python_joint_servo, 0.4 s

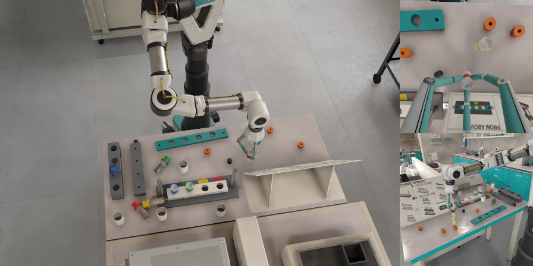R joints 68 22 -89 97 69 -85 30, 551 -5 59, 0 0 -100, 70 71 0, 23, tips 0 -15 199, 16 10 199, -17 11 200. Torso joints 490. Base. Camera 1296 -630 1624, -50 25 -83, 44 90 1
arm.servo_j([1.194, 0.389, -1.561, 1.685, 1.200, -1.482, 0.522])
arm.gripper.move(0.023)
arm.move_thumb(0.000, -0.015, 0.199)
arm.move_index(0.016, 0.010, 0.199)
arm.move_middle(-0.017, 0.011, 0.200)
torso.move(0.490)
base.move(0.000, 0.000, 0.000)

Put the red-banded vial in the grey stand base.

arm.servo_j([1.213, 0.398, -1.545, 1.710, 1.220, -1.507, 0.530])
arm.gripper.move(0.009)
arm.move_thumb(0.000, -0.006, 0.197)
arm.move_index(0.006, 0.003, 0.196)
arm.move_middle(-0.004, 0.003, 0.195)
